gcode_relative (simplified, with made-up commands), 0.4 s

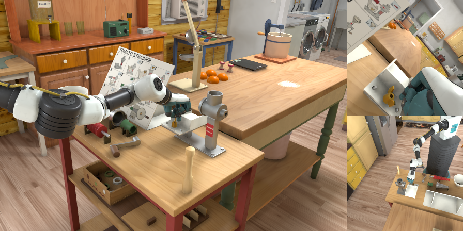R 431 -763 118, 15 -26 -96, 82 -51 26, 0, tips 21 44 80, 17 48 125, 6 43 75, -10 40 66, -22 39 60. Base. Camera -589 -836 620, 90 8 -43, 11 -99 4

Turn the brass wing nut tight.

G91 G1 X-12.9 Y12.9 Z-13.4 A0.0 B0.0 C0.3 S0.0
